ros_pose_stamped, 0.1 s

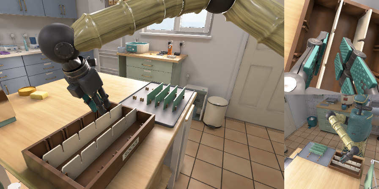R 770 69 978, 5 -45 -89, -99 -11 0, 24. Camera 401 371 1226, 50 -76 -41, -83 -56 3
pose: {position: {x: 0.7695, y: 0.0691, z: 0.9779}, orientation: {x: 0.724, y: -0.649, z: 0.175, w: 0.155}}
gripper: {position: 0.0240}

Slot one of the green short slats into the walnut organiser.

pose: {position: {x: 0.7698, y: 0.0284, z: 1.0137}, orientation: {x: 0.723, y: -0.649, z: 0.179, w: 0.157}}
